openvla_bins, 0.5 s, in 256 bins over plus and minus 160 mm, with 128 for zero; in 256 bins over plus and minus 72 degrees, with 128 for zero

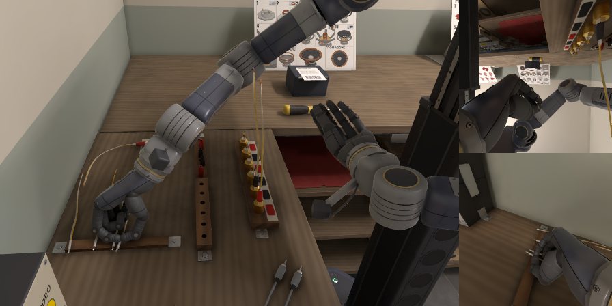R -199 165 621, 1 99 16, -100 2 -9, 0, tips 18 38 106, 20 50 105, 7 44 68, -10 40 61, -21 39 55. L 169 -77 657, -44 -82 37, -37 -21 -91, 0, tips 15 -41 123, 22 -51 126, 4 -50 125, -12 -51 122, -27 -53 109. Base. Camera 493, 3 -83 -56

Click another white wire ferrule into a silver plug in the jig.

130 110 115 129 115 130 0 128 129 128 129 127 128 128 129 124 128 129 125 127 129 126 128 128 128 128 128 128 0 128 128 128 128 128 128 128 128 128 128 128 128 128 128 128 128 128 128
